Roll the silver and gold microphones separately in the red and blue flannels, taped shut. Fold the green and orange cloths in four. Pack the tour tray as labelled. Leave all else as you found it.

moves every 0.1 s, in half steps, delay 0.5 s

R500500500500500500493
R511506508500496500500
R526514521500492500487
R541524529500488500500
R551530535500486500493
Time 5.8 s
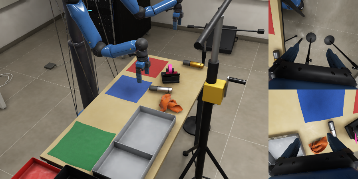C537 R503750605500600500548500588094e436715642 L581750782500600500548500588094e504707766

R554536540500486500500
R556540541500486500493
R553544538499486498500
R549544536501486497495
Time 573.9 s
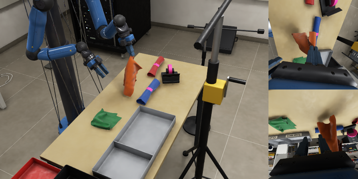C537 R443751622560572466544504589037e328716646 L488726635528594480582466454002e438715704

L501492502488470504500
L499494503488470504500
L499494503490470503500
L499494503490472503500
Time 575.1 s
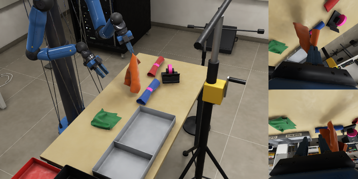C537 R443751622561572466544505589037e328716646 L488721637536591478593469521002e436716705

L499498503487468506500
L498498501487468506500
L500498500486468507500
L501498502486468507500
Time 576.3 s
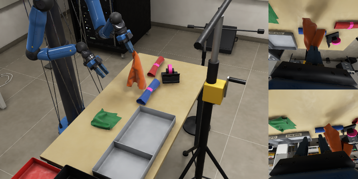C537 R443751622561572466544505589037e328716646 L488720637537590479556496583002e436716705

hold
hold
hold
hold
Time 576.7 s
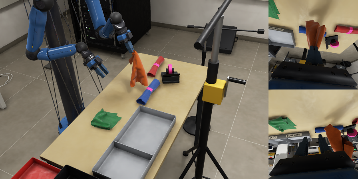C537 R443751622561572466544505589037e328716646 L488720637537591479549500587002e436716705

hold
hold
hold
hold
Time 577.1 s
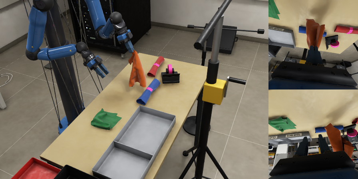C537 R443751622561572466544505589037e328716646 L488720637537591479549500587002e436716705

hold
hold
hold
hold
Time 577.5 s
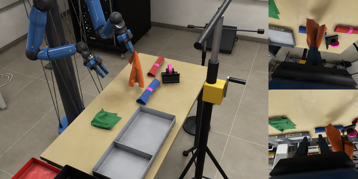C537 R443751622561572466544505589037e328716646 L488720637537591479549500587002e436716705

hold
hold
hold
hold
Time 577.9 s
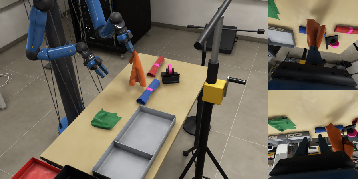C537 R443751622561572466544505589037e328716646 L488720637537591479549500587002e436716705

hold
hold
hold
hold
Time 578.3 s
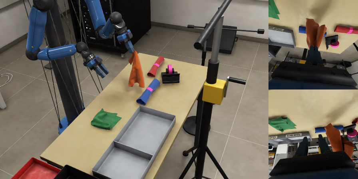C537 R443751622561572466544505589037e328716646 L488720637537591479549500587002e436716705

hold
hold
hold
hold
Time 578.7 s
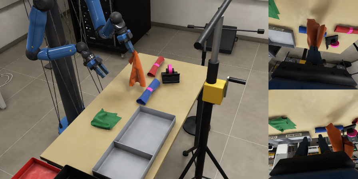C537 R443751622561572466544505589037e328716646 L488720637537591479549500587002e436716705

hold
hold
hold
hold
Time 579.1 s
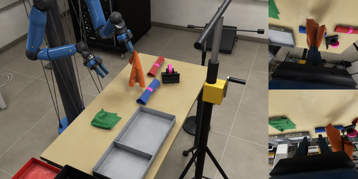C537 R443751622561572466544505589037e328716646 L488720637537591479549500587002e436716705

hold
hold
hold
hold
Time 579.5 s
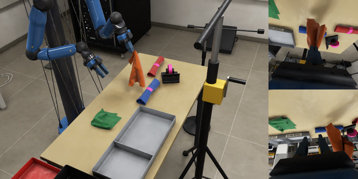C537 R443751622561572466544505589037e328716646 L488720637537591479549500587002e436716705

hold
hold
hold
hold
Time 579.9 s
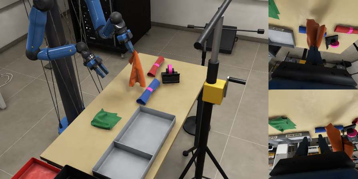C537 R443751622561572466544505589037e328716646 L488720637537591479549500587002e436716705

hold
hold
hold
hold
hold
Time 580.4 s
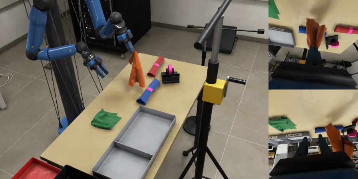C537 R443751622561572466544505589037e328716646 L488720637537591479549500587002e436716705

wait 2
L500498500497494499500
L500496500496488500500
L499494498492484502500
L500492496490482503500
L501492497490480503500
L501492497490478503500
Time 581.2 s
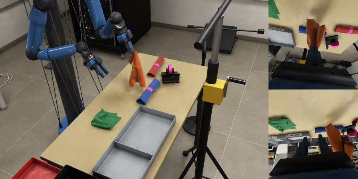C537 R443751622561572466544505589037e328716646 L488720637537591479549500587002e436716705

L502492495488476504500
L502492495486476503500
L500492496486476503500
L501490497487474504500
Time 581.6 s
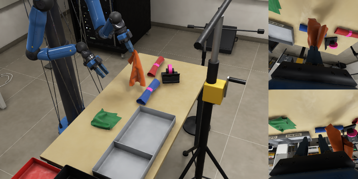C537 R443751622561572466544505589037e328716646 L488719637538590479539506592002e436716705

L501490497487472504500
L500492496487474504500
L502492495486474503500
L502492495486474503500
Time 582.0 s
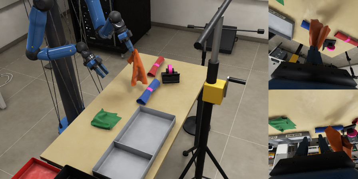C537 R443751622561572466544505589037e328716646 L488718636540589477521515597002e436715705

L501492497488476504500
L501492497488478504500
L501492497487478504500
L501494497487478504500
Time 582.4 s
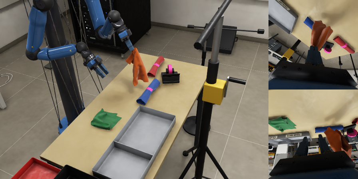C537 R443751622561572466544505589037e328716646 L488716635541588477503524597002e436715704

L502494495487476506500
L502492495487476506500
L500492496487474504500
L500494496485474505500
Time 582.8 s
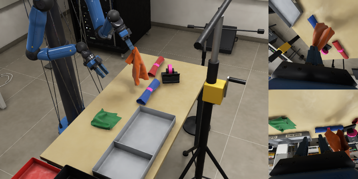C537 R443751622561572466544505589037e328716646 L489714634544587476482535592002e436715703

L500494496485474505500
L503492496485474505500
L503492496485474505500
L500494496485474505500
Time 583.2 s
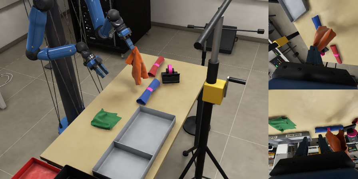C537 R443751622561572466544505589037e328716646 L489713633544586475464542583002e436714702

L500496496487478504500
L500496496487480506500
L501496497489480505500
L501496497490482503500
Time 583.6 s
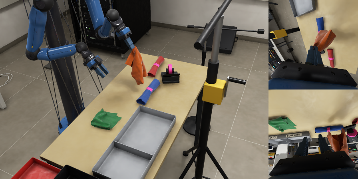C537 R443751622561572466544505589037e328716646 L489711632546585474447549569002e436714701

L501496497492488502500
L500498500495492503500
L500498500496494502500
hold
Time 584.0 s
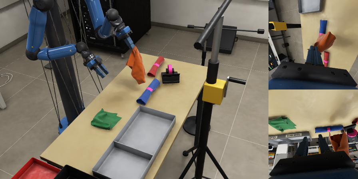C537 R443751622561572466544505589037e328716646 L490710631547584474435553554002e436714701

hold
hold
hold
hold
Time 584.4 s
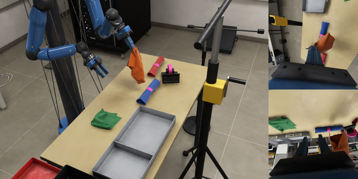C537 R443751622561572466544505589037e328716646 L490710631548584474427554542002e436714700

hold
hold
hold
hold
